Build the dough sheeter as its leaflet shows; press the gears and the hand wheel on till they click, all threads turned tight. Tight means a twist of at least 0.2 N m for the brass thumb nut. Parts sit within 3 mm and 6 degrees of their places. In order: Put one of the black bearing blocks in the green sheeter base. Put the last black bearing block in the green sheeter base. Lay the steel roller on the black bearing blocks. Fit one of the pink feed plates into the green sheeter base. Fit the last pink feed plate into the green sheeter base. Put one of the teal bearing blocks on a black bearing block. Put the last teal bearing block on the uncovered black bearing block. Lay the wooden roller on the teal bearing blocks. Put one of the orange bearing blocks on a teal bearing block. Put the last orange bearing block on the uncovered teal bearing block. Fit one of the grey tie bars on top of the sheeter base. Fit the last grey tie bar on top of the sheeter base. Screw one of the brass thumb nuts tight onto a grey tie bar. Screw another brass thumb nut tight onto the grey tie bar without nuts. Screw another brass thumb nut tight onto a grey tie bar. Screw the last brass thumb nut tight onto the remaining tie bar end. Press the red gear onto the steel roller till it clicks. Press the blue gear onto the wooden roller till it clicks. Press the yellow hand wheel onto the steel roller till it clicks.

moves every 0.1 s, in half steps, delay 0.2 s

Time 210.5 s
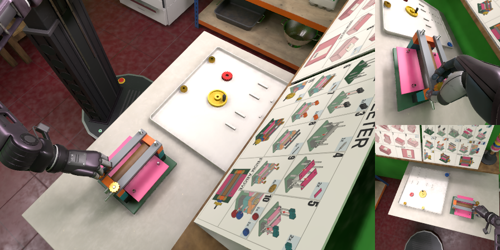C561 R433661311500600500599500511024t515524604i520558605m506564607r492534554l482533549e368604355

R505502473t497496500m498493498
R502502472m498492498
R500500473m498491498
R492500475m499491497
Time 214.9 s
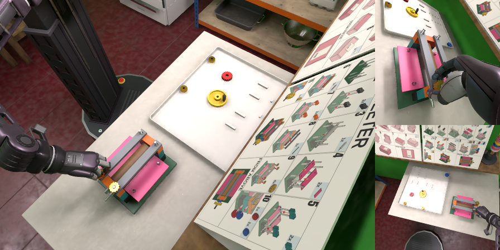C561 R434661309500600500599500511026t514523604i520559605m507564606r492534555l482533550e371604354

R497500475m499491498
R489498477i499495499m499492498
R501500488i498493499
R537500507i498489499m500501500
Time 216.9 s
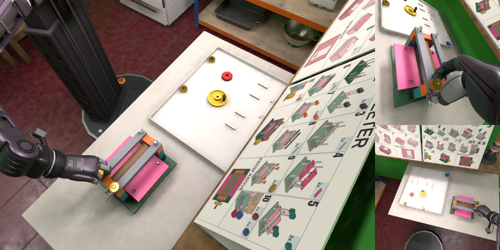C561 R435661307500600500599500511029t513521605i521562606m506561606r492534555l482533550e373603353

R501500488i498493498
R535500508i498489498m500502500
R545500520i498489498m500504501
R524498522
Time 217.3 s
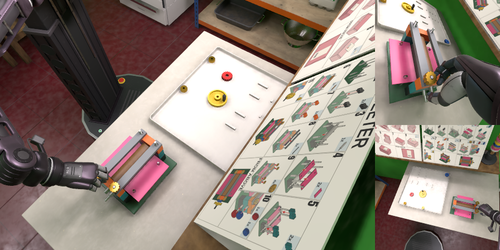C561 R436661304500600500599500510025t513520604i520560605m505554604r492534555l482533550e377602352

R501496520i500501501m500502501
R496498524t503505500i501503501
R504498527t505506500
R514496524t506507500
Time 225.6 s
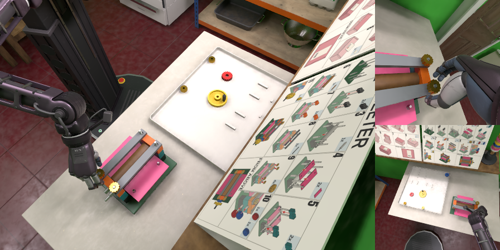C561 R437660307500600500517500401038t512514604i520565606m505565605r491534555l482532549e370600354

R511478519500458500500
R523488538500460500500
R532492553500460500500
R539494561500460500500
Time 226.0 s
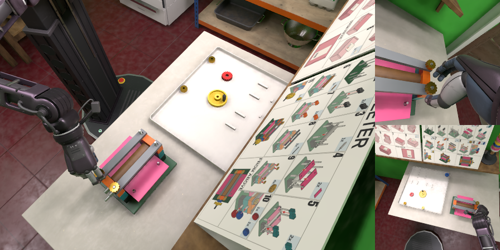C561 R439656312500600500547500412038t512514604i520565606m505565605r491534555l482532549e365601356

R540496565500458500500
R540496565500458500500
R540496565500458500500
R539496563500460500500e509502496
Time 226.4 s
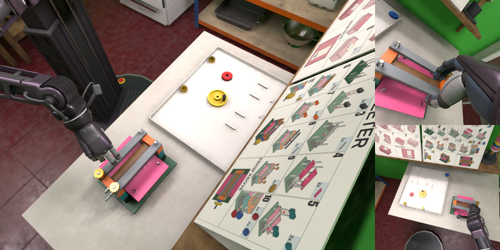C561 R447655325500600500570500429038t512514604i520565606m505565605r491534555l482532549e365600356

R540496565500458500500e513504494
R540496565502458499500
R540496565502458499500
R540498565500458500500
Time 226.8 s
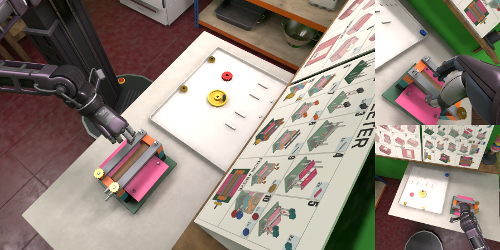C561 R454654336500600500586500449038t512514604i520565606m505565605r491534555l482532549e367600355

R539502566500458500500
R539506566500458500500
R539510563500460500500
R539512563500460500500
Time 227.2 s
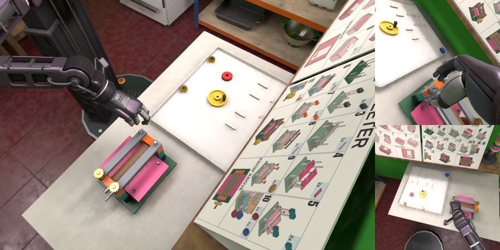C561 R462655349500600500597500476038t512514604i520565606m505565605r491534555l482532549e373599353

R539516563502458499500
R539518566502458499500
R538522564500458500500
R539524566500458500500
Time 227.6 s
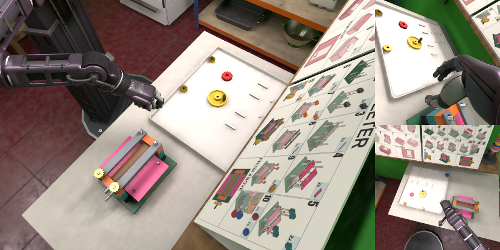C561 R469658361500600500600500505038t512514604i520565606m505565605r491534555l482532549e382598350

R540526565500458500500
R539528563500460500500
R539528563500460500500e573498496
R538528564500460500500
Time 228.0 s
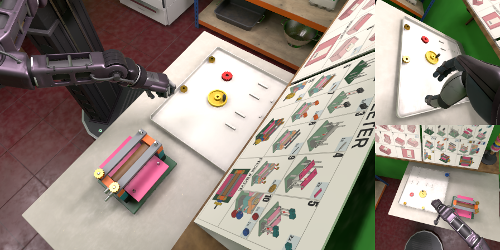C561 R477663374500600500594500533038t512514604i520565606m505565605r491534555l482532549e395599349

R539528566500458500500
R537530567500458500500
R538528564500458500500
R538528564500460500500
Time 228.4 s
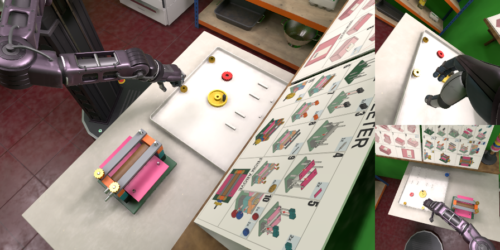C561 R485669386500600500581500559038t512514604i520565606m505565605r491534555l482532549e411599350

R533534555500464500500
R524544540500474500500e553524519
R511542523500486500500e536518514
R503524510
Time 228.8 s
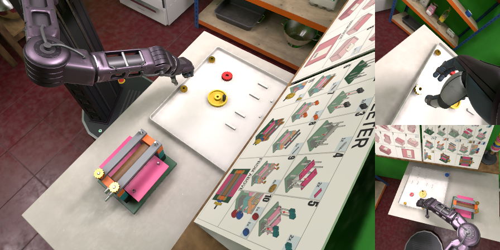C561 R492676397499600500564501577038t512514604i520565606m505565605r491534555l482532549e424603353

hold
hold
hold
hold
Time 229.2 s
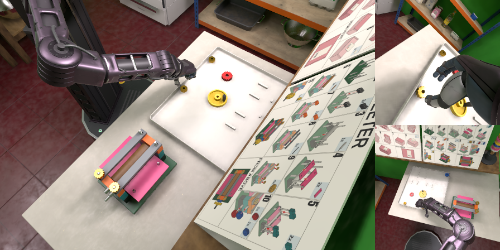C561 R492680398499600500563500578038t512514604i520565606m505565605r491534555l482532549e427605354

hold
hold
R498498501
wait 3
R499524503
R499550503501500497500
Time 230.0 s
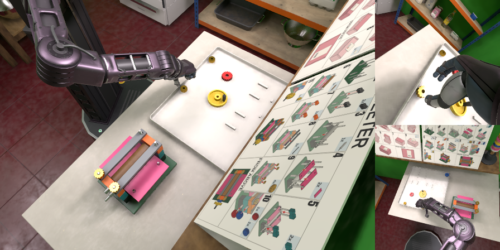C561 R492679398499600500563500578038t512514604i520565606m505565605r491534555l482532549e426604354

R499564503
R499556503
R499534503
hold
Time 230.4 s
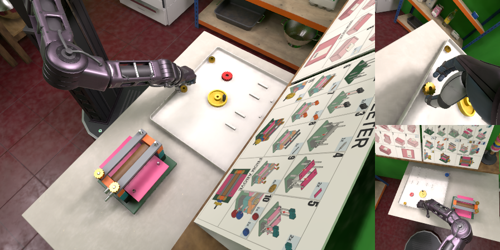C561 R492690398500600501563499578038t512514604i520565606m505565605r491534555l482532549e428611356

hold
hold
Rt500504500i500494500m500495500
hold
Rt500504500i500494500m500495500
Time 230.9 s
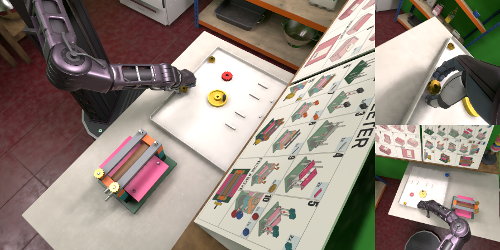C561 R492692398501600500563499578038t512514604i520565606m505565605r491534555l482532549e428612356

Rt500504500i500494500m500495500
Ri500494500m500495500
Rt500504500i500494500m500495500
Rt500504500i500493499m500495500
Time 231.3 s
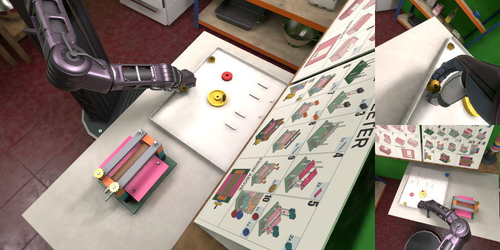C561 R492692398501600500563499578026t512519604i520557606m505558605r491534555l482532549e428612356

Rt500499500i500498499m500495500
Rt501506499i499496499m500498499
Rt502513497i499494498m500496498r500500498l501501499
Rt502517496i499493498m500496497l501501498
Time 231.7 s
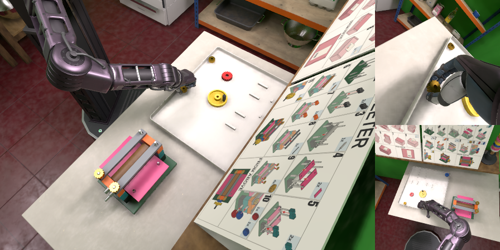C561 R492692398501600500563499578022t512518605i520553605m505554606r491534555l482532549e428612356

Rm499495498r500500497
R498486501i499491497m499493497l501500498
R499466503t501515496r500500498l500500498
R497446490r500500498e485466487
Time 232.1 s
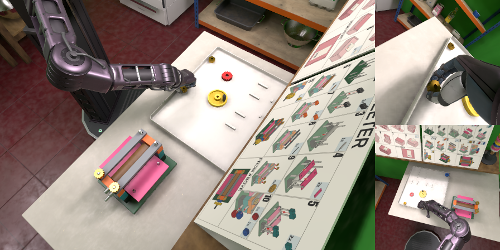C561 R492691398500600500563499578020t513521604i520553606m505554605r491534553l483533547e428611356

R491436471500502500500
R484436443500506500500t502516496r500500498l500500498
R475446421500510500500r500500498
R473454408500510500500t502517495i497491497
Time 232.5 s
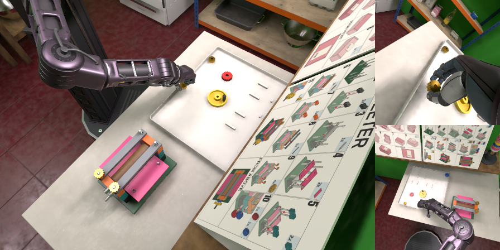C561 R490680392501600500564499577019t512521604i521552605m505554605r492534551l482533546e422605353

R473456402500510500500r500501498l500501499
R473454402499512503500
R473454404499512503500
R473456404500512500500
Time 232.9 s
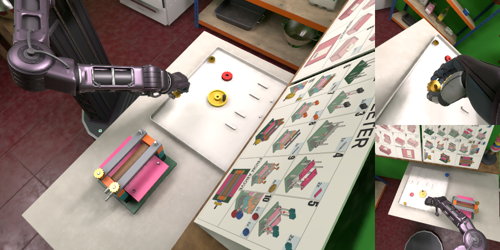C561 R486672375501600501569499572019t512521604i520553605m505554605r492534549l482534544e409602349

R473456402500512500500i499490497r500501499l500501499
R473456402500510500500
R473454404498510501500e483486497
R473454404498512501500e488486499
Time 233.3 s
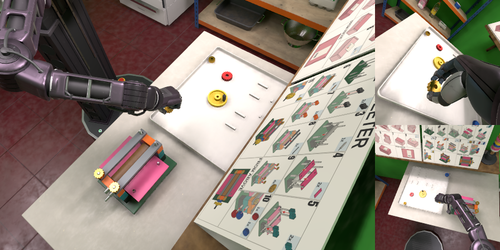C561 R480663355500600501575499566019t512521604i520553606m505554605r492535548l482535543e402600349

R474456406498512501500e496488500
R477470420500510500500
R486490443500506500500
R491504467498504501500
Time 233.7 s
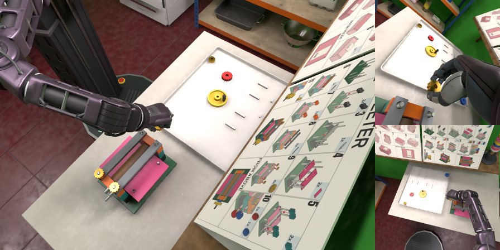C561 R475654335501600500579499561019t512521604i520553606m505554605r492536547l481535543e401598349

R496504487
hold
hold
hold
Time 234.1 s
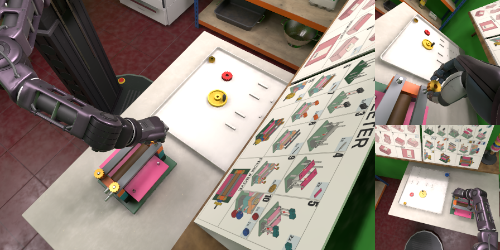C561 R473654329500600500581500559019t512521604i520553606m505554605r492536547l481535543e402598349

R501508502503500501500
R502516504505500502500
R502520504
R502518504
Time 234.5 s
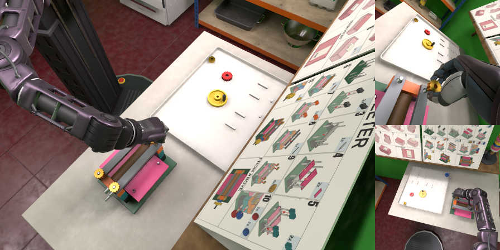C561 R474657329500600502581499559019t512521604i520553606m505554605r492536547l481535543e403599349

R499518503
R499520503
R499514503
hold
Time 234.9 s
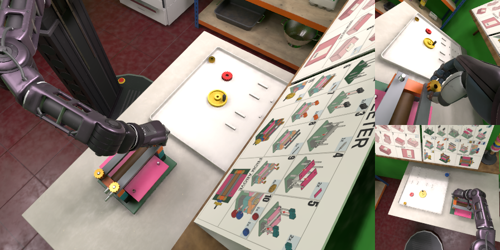C561 R474660329499600503581499559019t512521604i520553606m505554605r492536547l481535543e404600349

hold
R508502503497500499500t502513497i498492498m500495499
R516502506495500498500t501504499i499497499m500498499
R511502513t500499500i500501500m500502500
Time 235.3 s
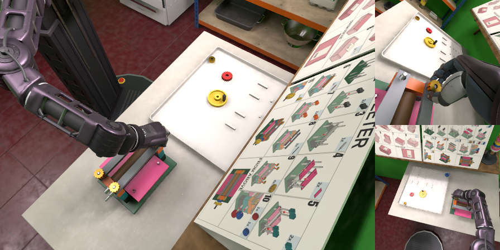C561 R474661329500600502581499559020t513520604i520552606m505553605r492536547l481535543e405600349

R505502520t499499499i500504500m500505500
R505502524
R501500524
R474498506t502506500i500502500
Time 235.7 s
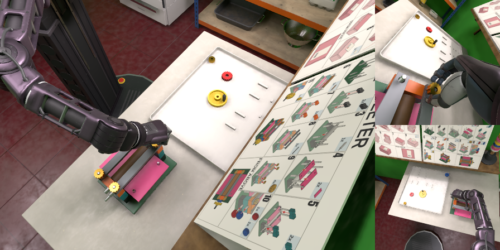C561 R475661332500600500581500559032t510511604i520555606m505557605r492536547l481535543e403600349

R451498486500500500500t502508500
R464498480t502506500i500502500m500501500
R494500487t501503500i500503500m500499500r500499502l500500501
R511502486m500493499
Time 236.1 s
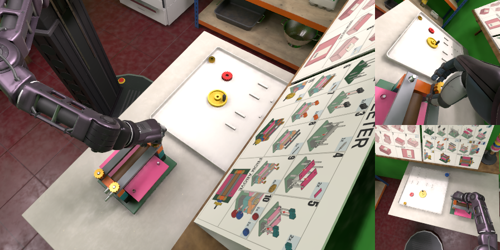C561 R469661331501600500581500559029t512518604i520557605m505564606r492536547l481535543e398599349

R515500480m499492498
R515500477m499490498r500500501l500500501
R514500478m499489497
R506500475m500490497
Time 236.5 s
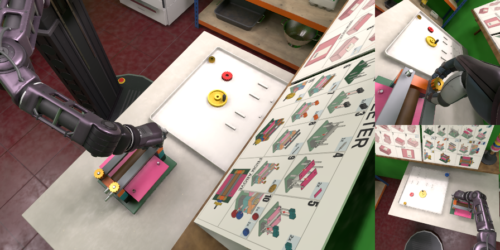C561 R472661327500600500581499559029t513520604i521563606m505560606r492535549l481535544e403600349

R501500479i499494499l500499501
R517500507i498491499m500501500
R534500537i498489498m500504501
R523498538i499491498l501500500
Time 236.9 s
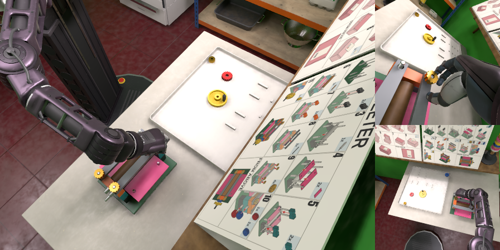C561 R475662326500600500581500559025t513520604i520560606m505554603r492535550l481534545e407601349

R498498523i500499500m500503501r500500502l501500501
R486498518i501502501
R486498522t504505500
R495498527t505506500i500502500
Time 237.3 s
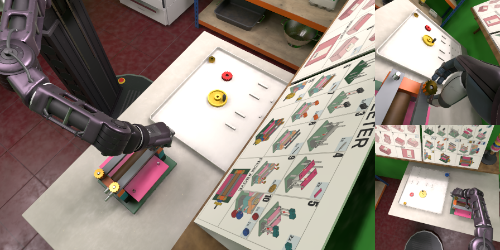C561 R476662329500600500581500559029t508516604i520557605m505558605r492535551l482534546e405601349

R497498526t506508500i500501500l500499501
R474498506t506511499
R453498485t504513498
R464498480
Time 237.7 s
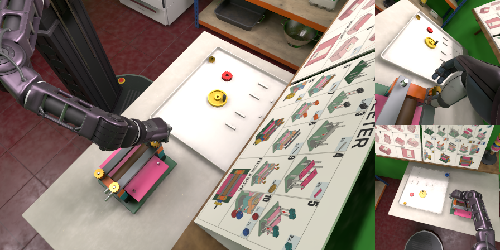C561 R472661332500600500581500559026t514520604i520559605m505558605r492535552l482533547e401600349

R497498488t499499500r500500501l500500501
R513500485t498496501m500493499
R515500480m500492499e530496499
R515502477m500491498r500499501e536498500
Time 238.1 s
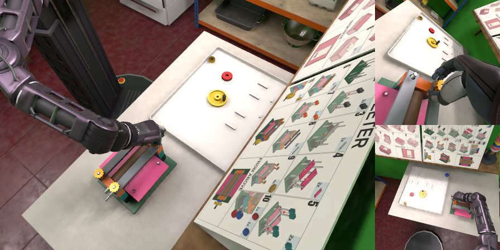C561 R471661329500600500581500559027t514521604i520559605m505564606r492535552l482533548e400600349

R515500475t499499500m500490498
R506500475m500491498
R501500479i498494499m500494498
R517500507i498491499m500501500
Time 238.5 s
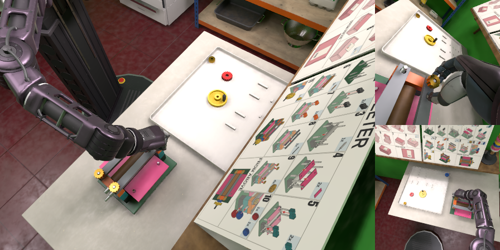C561 R473661325500600501581499559027t513520604i522565606m505555605r492534553l482533548e406600349

R533500535i498489499m500504501
R523498538i499491499
R498496523i500499500m500503501r500500501l501500501
R485498519t502504500i501502500
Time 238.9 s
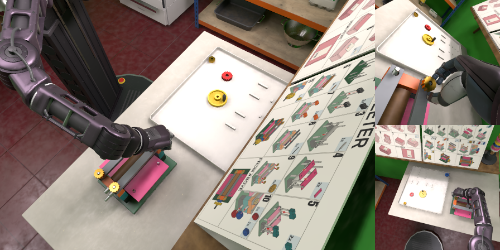C561 R477662328500600500581500559028t511516605i519556605m505557605r492534553l482533548e407600349

R486498522t504505500i501503500
R495498527t506506500
R499496525t507508500
R476496505t507511499
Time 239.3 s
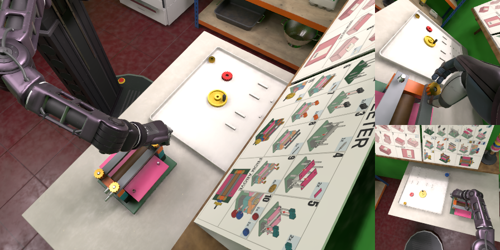C561 R474662331500600500581500559032t509513605i520558605m505558605r492534554l482533549e403599349

R453498485t505513498
R464500480t502509498
R497500488t498499500
R514500487t497496500m499494498
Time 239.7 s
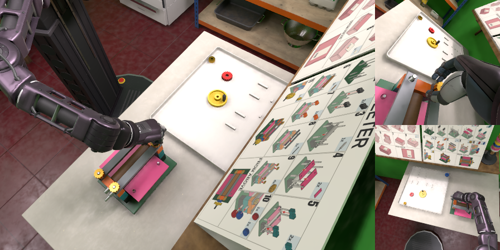C561 R469661330500600500581500559024t516524604i520558605m506564607r492534554l482533549e398599349

R515500480t497495501m499492498
R515500475m499492498
R514500478m499490497
R506500475i498496500m499491497
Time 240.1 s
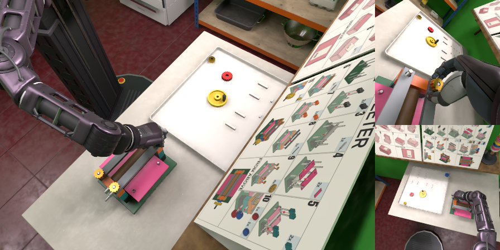C561 R472661327500600501581500559029t513520604i522563606m505561606r492534554l482533549e403600349

R501500479i498494500m499494498
R517500507i498491499m500500501
R533502535i498488499m501504502
R523500538i499490498
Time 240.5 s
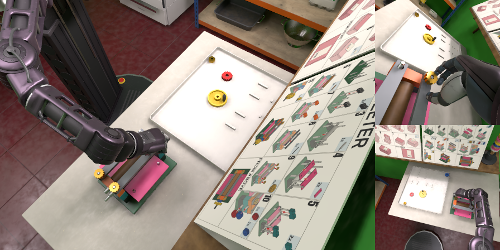C561 R474661325500600500581500559026t513520605i520563606m504554604r492534554l482533549e407601349

R500498522i500499500r500500501l500500501
R486496518t502504499i501503500
R486498522t504506500
R495498527t506507500
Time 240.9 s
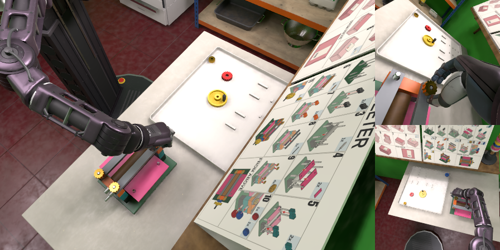C561 R476662329500600500581500559029t508516605i520556605m506558605r492534555l482533549e405600349

R497498526i500501500
R476496505t507512499
R453498485t504513498
R464498480
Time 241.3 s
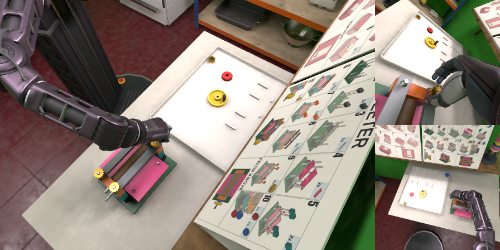C561 R472661332500600500581500559025t515520605i520558605m506558605r492534555l482533550e401600349

R496500487t498499500
R514500487t497496500m499494498
R515500480t497495501m499493498
R515500477m498492497
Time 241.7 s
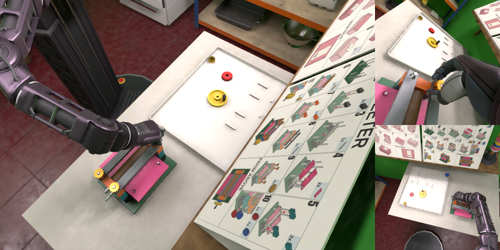C561 R470661330500600500581500559026t514523604i520558605m506564607r492534555l482533550e400600349

R513502476m499491497
R506502475m499491498
R501500479i498494500
R517500507i498491499m500501501e516494501
